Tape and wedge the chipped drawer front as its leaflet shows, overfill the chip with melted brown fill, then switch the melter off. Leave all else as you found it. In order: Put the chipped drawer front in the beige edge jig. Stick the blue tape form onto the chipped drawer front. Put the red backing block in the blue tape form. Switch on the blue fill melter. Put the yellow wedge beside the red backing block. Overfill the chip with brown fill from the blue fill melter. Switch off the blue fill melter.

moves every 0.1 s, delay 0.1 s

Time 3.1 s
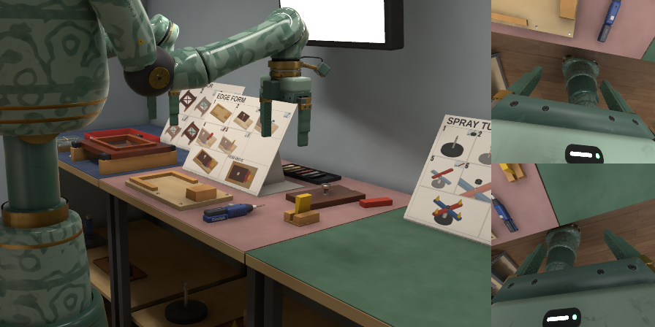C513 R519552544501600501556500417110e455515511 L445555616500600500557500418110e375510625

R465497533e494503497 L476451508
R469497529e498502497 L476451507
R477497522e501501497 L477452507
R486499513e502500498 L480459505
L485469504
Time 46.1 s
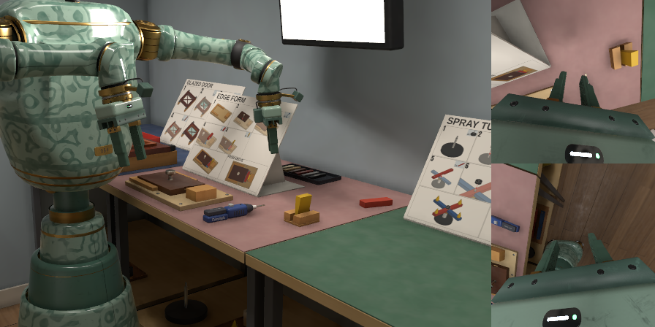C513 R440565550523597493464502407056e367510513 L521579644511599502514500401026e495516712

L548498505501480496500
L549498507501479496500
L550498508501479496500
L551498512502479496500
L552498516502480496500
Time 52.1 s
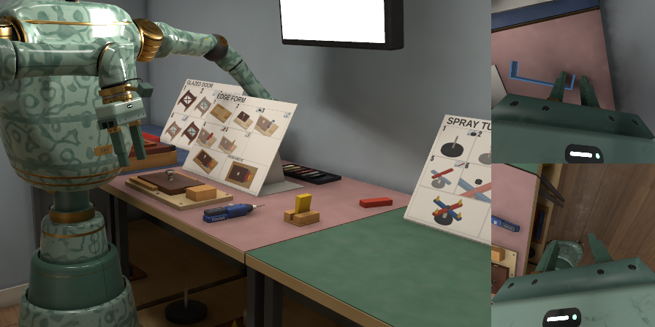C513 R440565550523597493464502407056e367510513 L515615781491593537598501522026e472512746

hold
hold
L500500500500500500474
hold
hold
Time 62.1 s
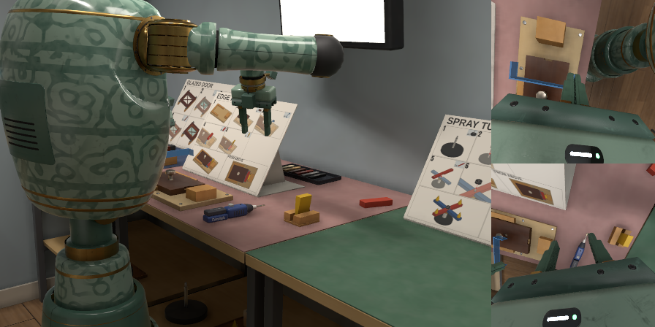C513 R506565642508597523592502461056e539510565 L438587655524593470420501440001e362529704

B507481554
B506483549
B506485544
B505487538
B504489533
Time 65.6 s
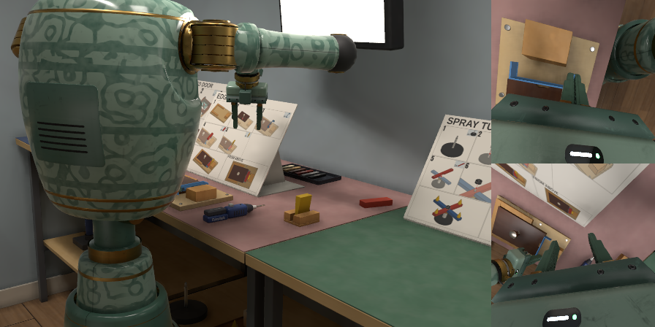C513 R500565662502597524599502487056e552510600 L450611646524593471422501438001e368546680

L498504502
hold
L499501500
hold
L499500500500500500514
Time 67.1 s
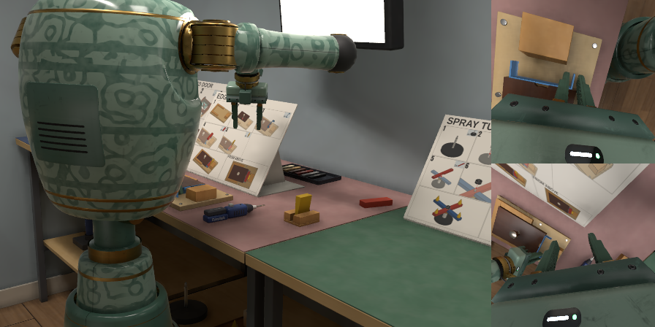C513 R500565662502597524599502487056e552510600 L449613647524593471422501438015e368547680

R520509493499497500540 L500480500
R532513490498496500540 L500472500
R540516487498495500540 L498470502500499501500
R544518486497495500521 L489473514500497501500
R547518486497494500500 L479477527499494500500
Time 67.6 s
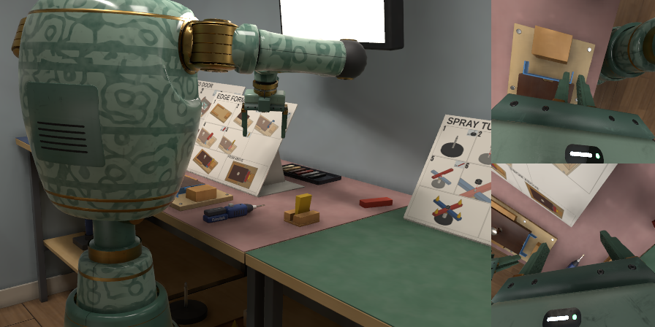C513 R514571658500598521600501493109e556513589 L449601648524593471422501437015e367541683

R547518487497494500500 L472479536499493500500
R547517487497494500500 L470480540500493500500
R548517487497494499500 L470481540500493500500
R550517487496493499500 L472483539500494501500
R551517487496493499500 L477486532500495501500
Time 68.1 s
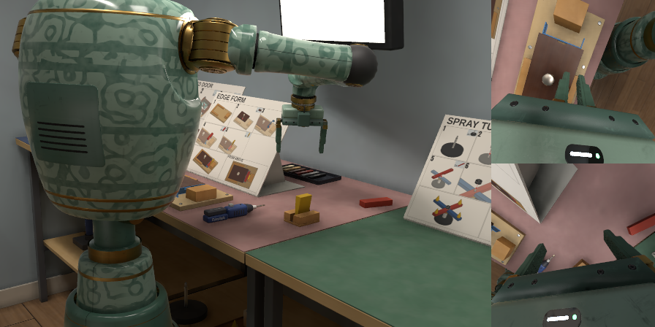C513 R539580651498599515600501505109e559515574 L434590667528593474431501428015e349530684

R552517487496493499500 L484490522500496500500
R553517487497492499500 L491495511
R553517487497492498500 L497498504
R553517488496492498500
R553517489496492498500
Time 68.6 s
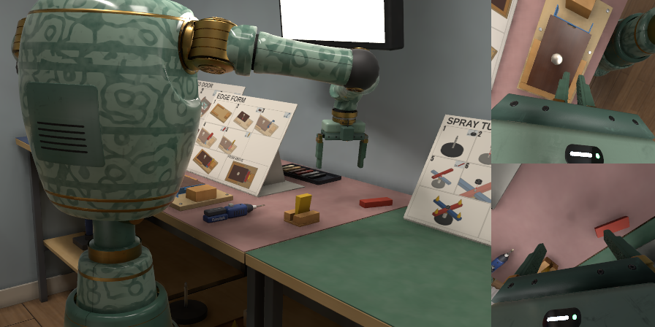C513 R567590645497600508598501518109e559517570 L428586675529593476434501425015e341526683

R552517489496492498500
R549517490496492497500
R538515492497493498500
R526513495498495498500
R513507497
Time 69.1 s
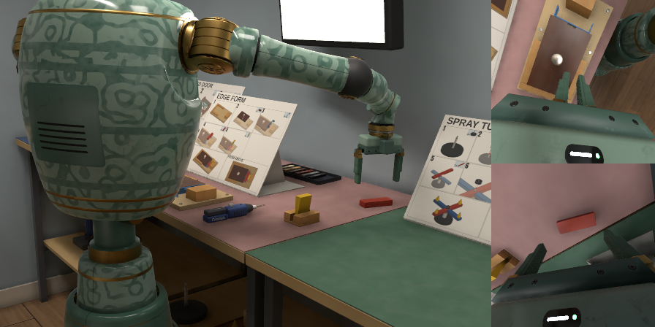C513 R591599640498600501595501531109e557523578 L428586675529593476434501425015e341526683

R504502499
hold
hold
hold
hold
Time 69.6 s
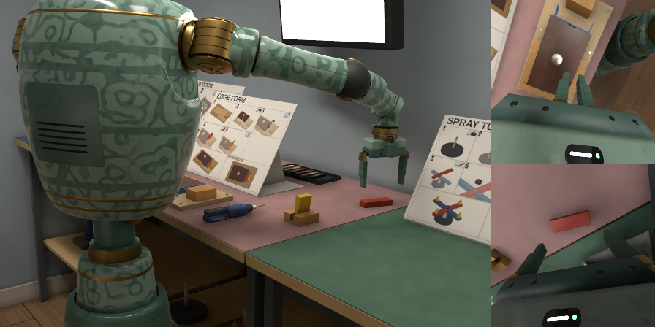C513 R593600639500600500595500533109e557524580 L428586675529593476434501425015e341526683

hold
hold
R500499501
hold
R500500501
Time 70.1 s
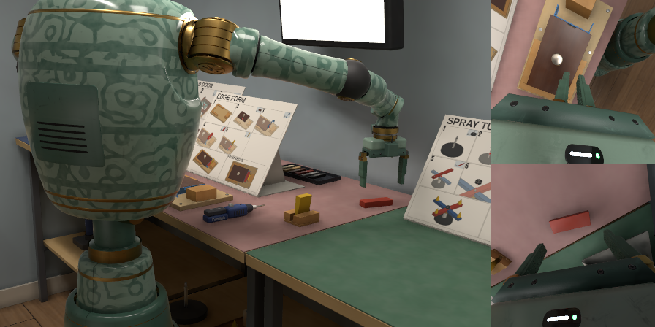C513 R593600640500600500595500532109e557524580 L428586675529593476434501425015e341526683

hold
hold
hold
R499510500499499500500
R498522499e496507508
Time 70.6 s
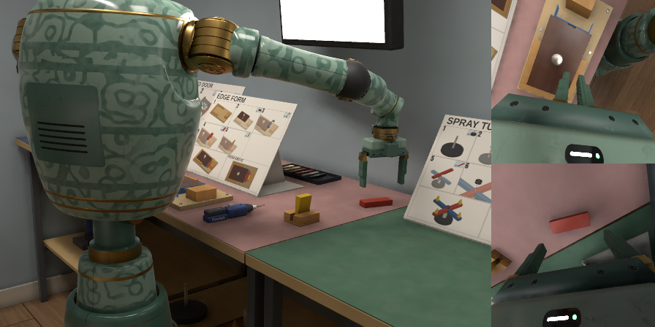C513 R593600640500600500595500533109e557524580 L428586675529593476434501425015e341526683

R498527499500499500500
R499524500
R499521500
R499518500
R500511499500500499500
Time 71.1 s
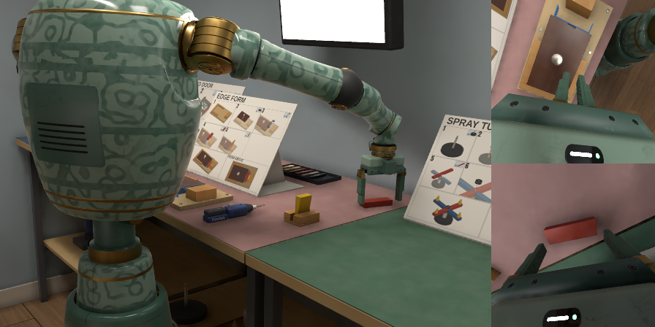C513 R592613640499600500594501534109e554529585 L428586675529593476434501425015e341526683

hold
hold
hold
R500499501500500500460
R500499501500500500460
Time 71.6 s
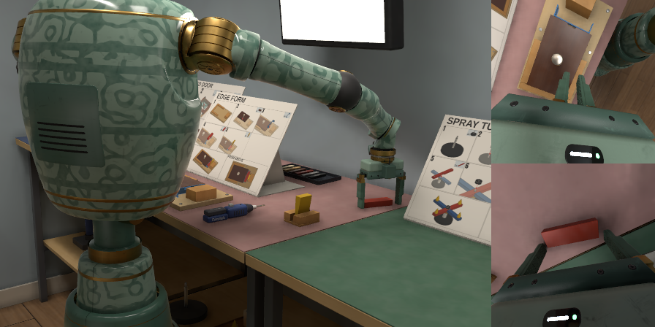C513 R592615640500600500594500534109e553531586 L428586675529593476434501425015e341526683

R500499500500500500460
R500499500500500500490
R500499500501500500490
R499499500501500500490
R500500499500500500500
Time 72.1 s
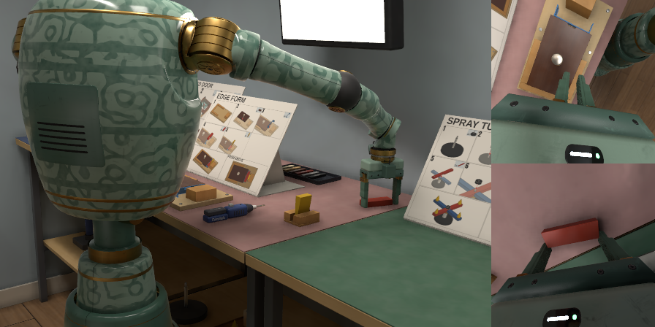C513 R593615640500600500594500534089e553531586 L428586675529593476434501425015e341526683

hold
hold
R499499500
hold
hold
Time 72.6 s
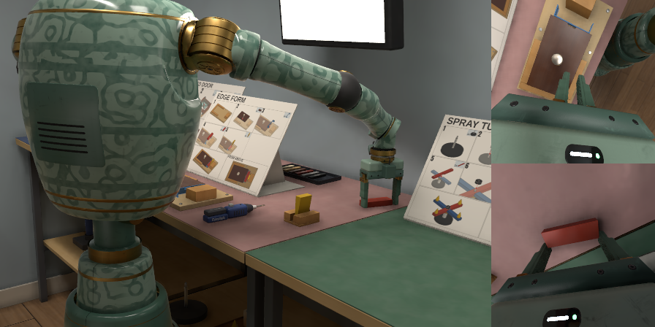C513 R592615640500600500594500534089e553531586 L428586675529593476434501425015e341526683

hold
R500490500
R498481500
R489476499
R478478499
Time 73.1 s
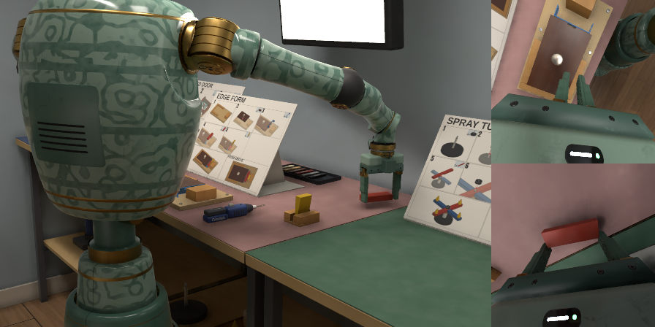C513 R592610640500600500594499534089e554529584 L428586675529593476434501425015e341526683

R464480500
R454482500500499501500
R448483499
R447482499
R447483500e503488493
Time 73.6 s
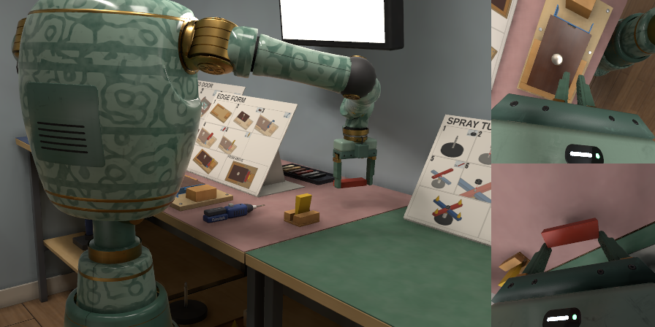C513 R571600640501600501594499535089e558522572 L428586675529593476434501425015e341526683

R450484500499499502500e502491498
R460487500
R471490499
R485495499
R494498500
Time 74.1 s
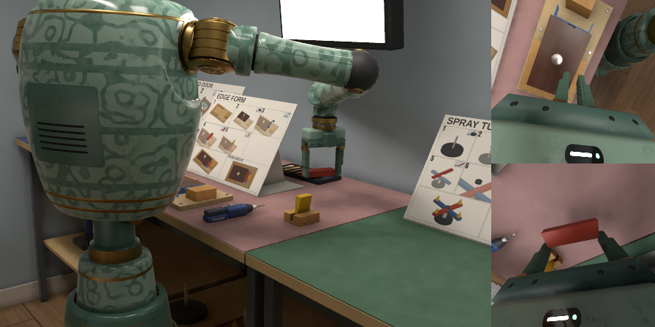C513 R551593640500600500594500535089e559518570 L428586675529593476434501425015e341526683

hold
hold
hold
B498504497
B496512493
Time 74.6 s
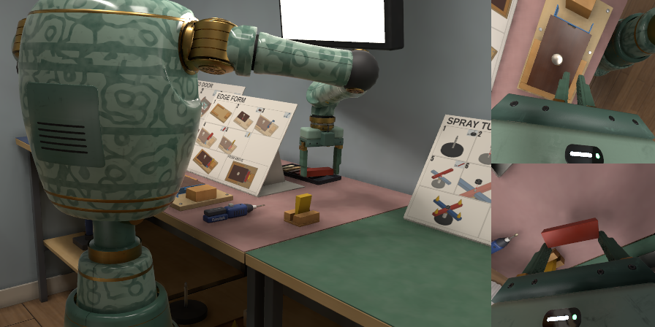C513 R550593640500600500594500535089e559518570 L428586675529593476434501425015e341526683

B493520488
B490528483
B488535478
B487540474
B485545471
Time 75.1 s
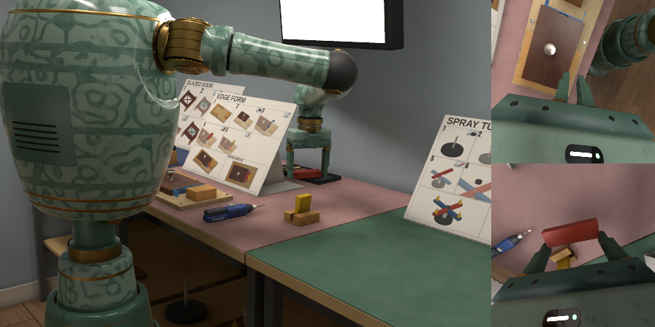C513 R539593633500600500595500530089e546518564 L420586676527593474430501429015e334526688

B484548470
B483550469
B483549469
B484547470
B485544473
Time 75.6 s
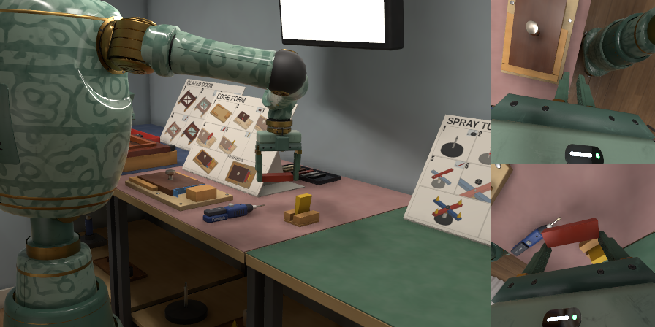C513 R518593622500600500598500519089e518518553 L404586678525593471422501437015e321526699

B487539476
B489533479
B491526484
B494517489
B497508495
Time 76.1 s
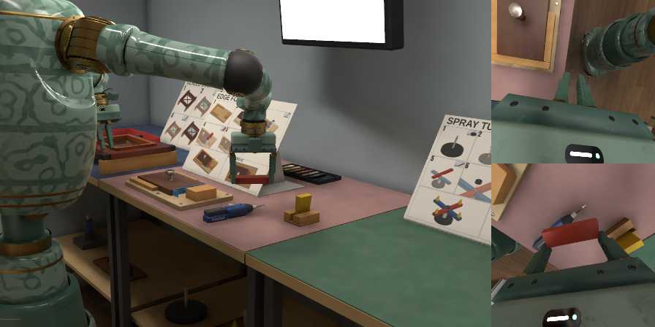C513 R503593617500600500599500512089e496518547 L393586681522593469418501443015e311526709

hold
hold
hold
hold
R492500506500497500500
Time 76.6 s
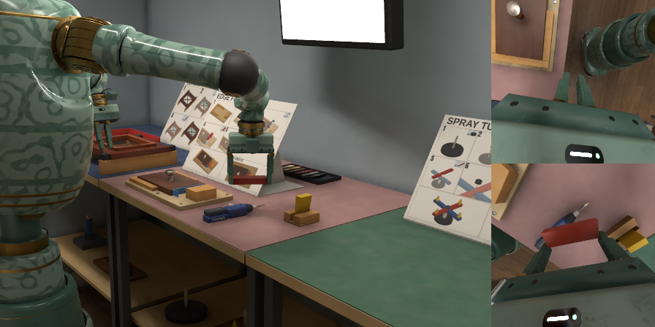C513 R502593616500600500599500511089e493518547 L393586681522593469418501443015e310526710

R484502512500494500500
R473504521501490500500
R465505528501487500500
R462505533501485500500
R462505534501485501500
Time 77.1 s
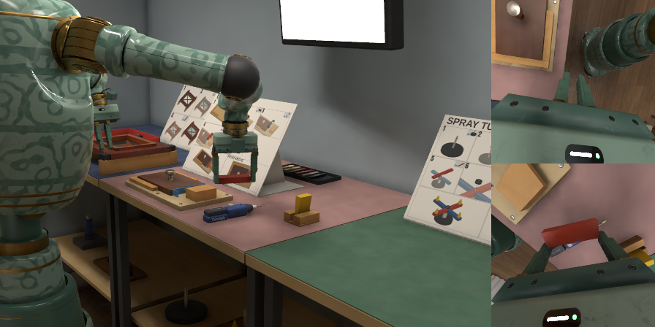C513 R490595626500600501596500527089e494521554 L393586681522593469418501443015e310526710

R462506535501484501500
R462506535501484501500
R463506535501484501500
R466507533501485501500
R474508526501488500500
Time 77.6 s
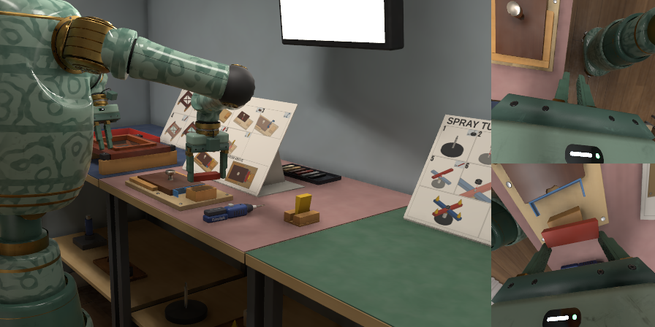C513 R470598645498600501585501553089e492527574 L393586681522593469418501443015e311526710

R483508517502491500500
R492505508
hold
R500500500500500500500
hold
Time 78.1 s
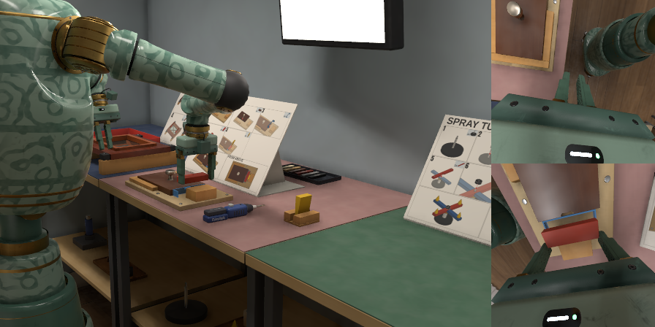C513 R464601651498600503578500562089e489531582 L393586681522593469417501444015e311526710

hold
hold
hold
R500499499
hold
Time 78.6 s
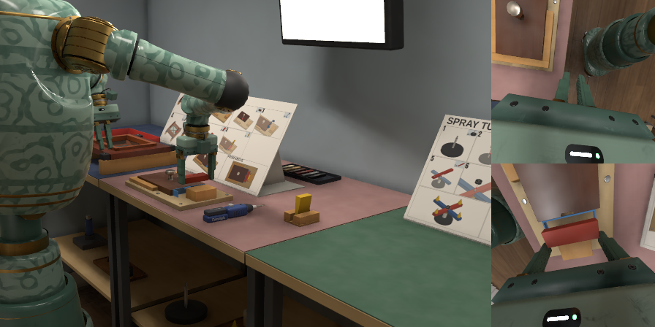C513 R464601651498600502578500562089e489531583 L393586681522593469418501443015e310526710

R499499499
hold
hold
hold
R500507500
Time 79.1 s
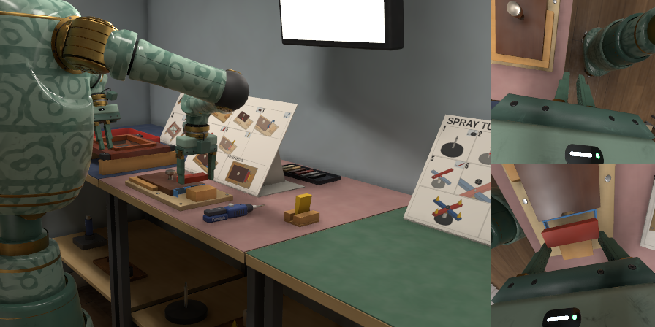C513 R464601651498600502578500562089e489531582 L393586681522593469418501443015e310526710

R499514501499500500500
R498516501
R499514500
R499513500
R499512500
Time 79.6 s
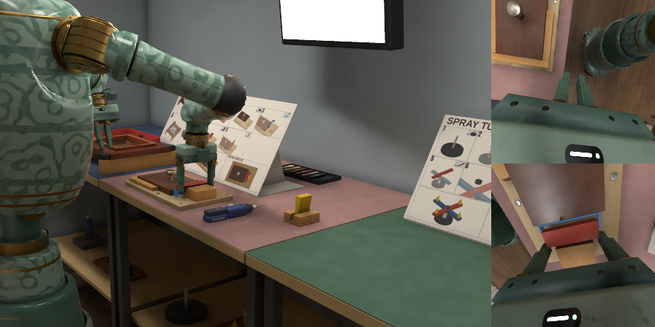C513 R464608651498600501578501562089e487534584 L393586681522593469418501443015e310526710

R499507501
R499503501
R499501501
R499501500
hold
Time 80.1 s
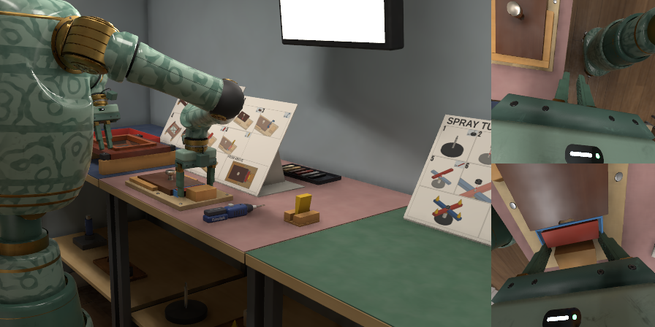C513 R463611652498600501578501562089e486536584 L393586681522593469418501443015e310526710

R499501500500500500513
hold
hold
hold
hold
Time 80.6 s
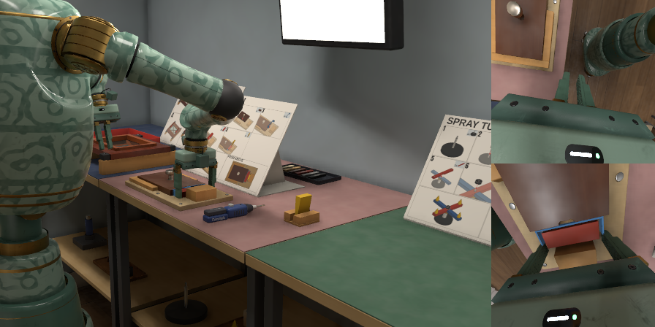C513 R463612652498600502579501562102e486536585 L393586681522593469418501443015e310526710

hold
hold
hold
R503499496
R505499493500500500477
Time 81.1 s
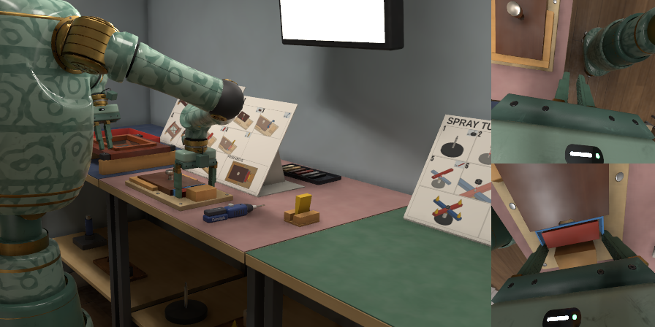C513 R463611652498600501578501562102e486536585 L393586681522593469418501443015e310526710

R505499494
hold
hold
hold
hold
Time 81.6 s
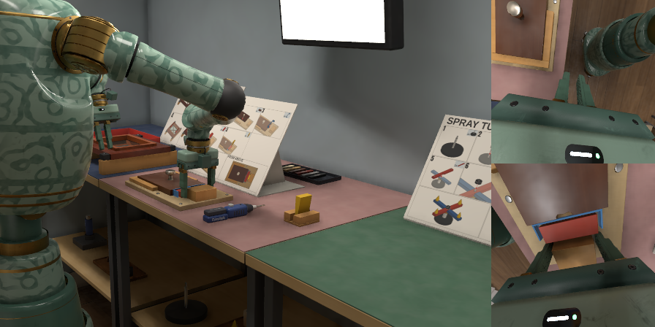C513 R465611650498600501579501562079e487536583 L393586681522593469418501443015e310526710

R499500500
R498500501
R497500503
R497499503
R498499503
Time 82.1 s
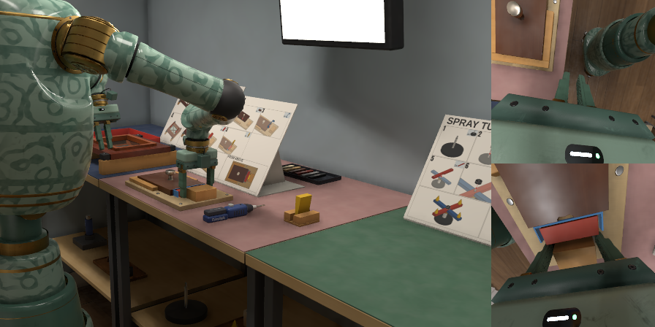C513 R464611651498600501579501562079e486536583 L393586681522593469418501443015e310526710

hold
hold
R500499500
R501498498
R501497498
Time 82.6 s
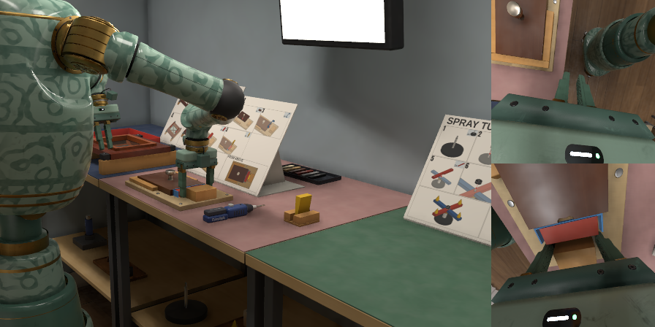C513 R464611651498600501579501562079e486536584 L393586681522593469418501443015e310526710

hold
hold
hold
R500489500
R500478499
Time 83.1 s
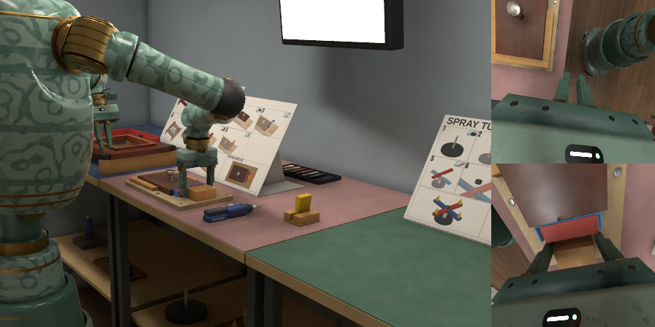C513 R464610651498600501579501562079e487536583 L393586681522593469418501443015e310526710

R502472497
R506474492500500500460
R517481478500501500460
R528489462499502500460
R535494454499503500460
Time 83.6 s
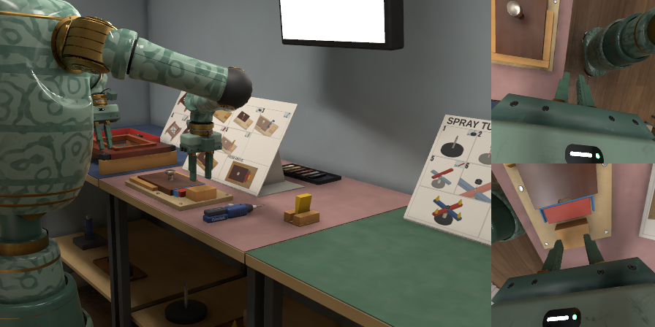C513 R469598644498600502579500561030e491529578 L393587681522593469418501443015e310526710

R536496453499503500500
R535497453499503499500
R534498455499503499500
R528500464499503499500
R519501475499503500500
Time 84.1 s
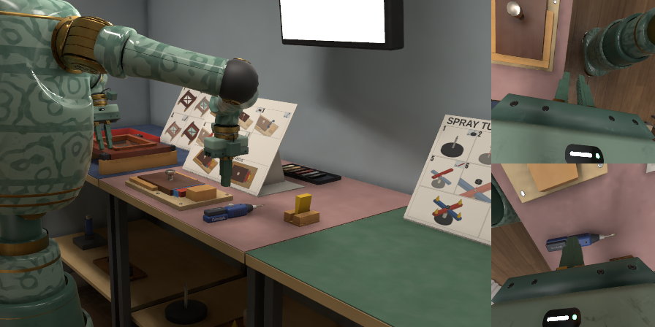C513 R488597621499600501582500557000e493523552 L393586681522593469418501443015e310526710

R509502487
hold
R500500499
hold
hold
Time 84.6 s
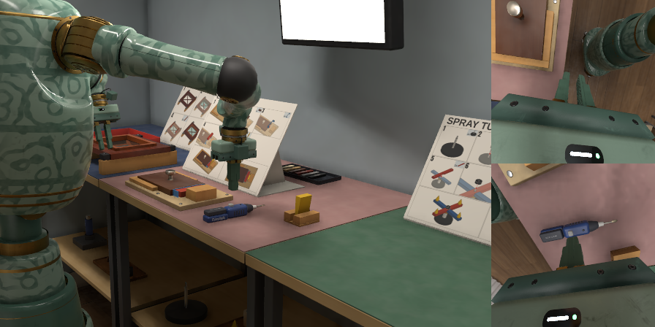C513 R491598616499600500583501555000e493521546 L393586681522593469418501443015e310526710

R498508498500500499500
R497516497500499499500
R496519496
R497516497e500503503
R498513499
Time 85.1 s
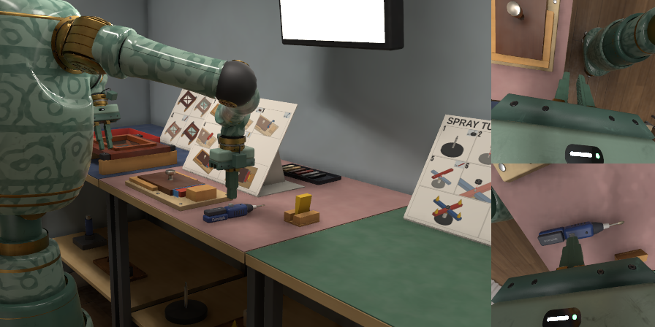C513 R490604615500600500583500556000e492523546 L393586681522593469418501443015e310526710

R500510500
R503506501
R506502503
R507501504
R507501504
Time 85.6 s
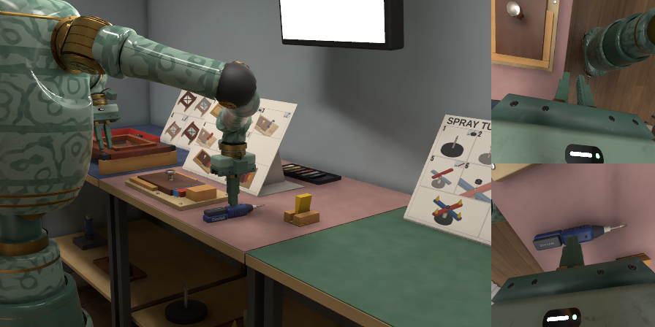C513 R491607615500600500583500556000e492524548 L393586681522593469418501443015e310526710

hold
hold
R501501500
hold
hold
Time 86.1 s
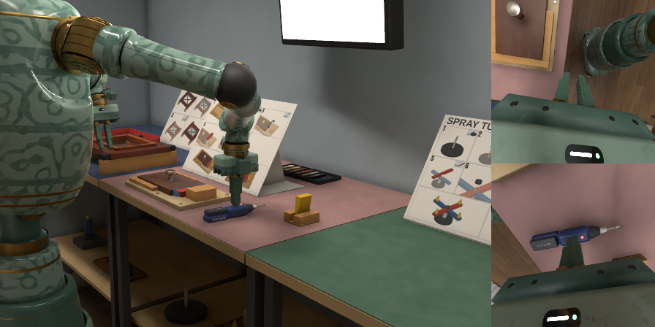C513 R493607616500600500583500556000e492525549 L393586681522593469418501443015e310526710

hold
R500491500
R501482500
R506476499
R515477496500499500540
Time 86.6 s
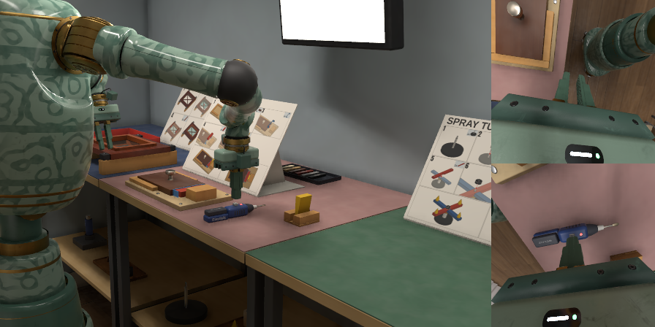C513 R493602617500600500583500556000e493523548 L393586681522593469418501443015e310526710

R532479494500499500540
R547483491500498500540
R556485490500497500535
R557487490500497500500
R557487490500496499500
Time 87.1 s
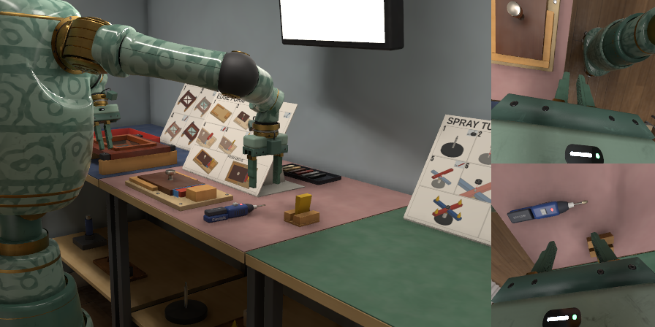C513 R515593613500600500581500559065e493519545 L393586681522593469418501443015e310526710

R554489490500496499500
R544493491500497499500
R530498494500497499500
R515500497
R505500499
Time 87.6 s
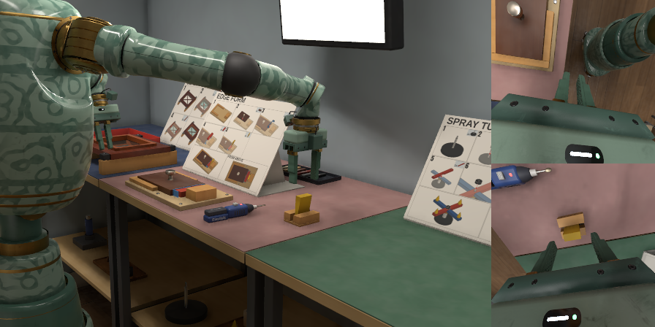C513 R537589608500600500577500564065e494519551 L393586681522593469418501443015e310526710

hold
hold
hold
R499508499500501500500
R498515497
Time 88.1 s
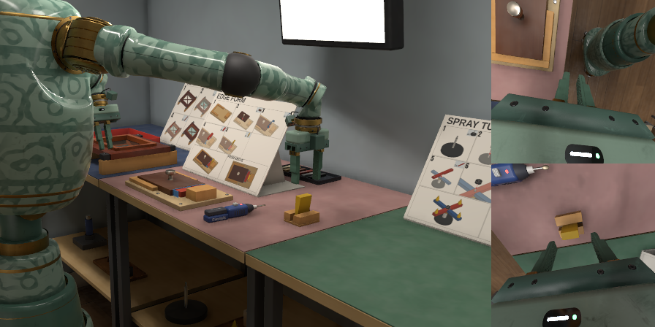C513 R537590608500600500577500564065e494519551 L393586681522593469418501443015e310526710

R497519496500501500500
R498519497
R498518498
R499516499
R499514499
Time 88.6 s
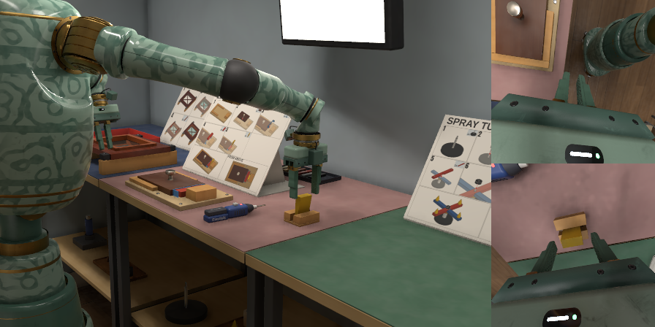C513 R536599607500600500578500563065e493523552 L393586681522593469418501443015e310526710

R500512500
R500508499
hold
hold
hold
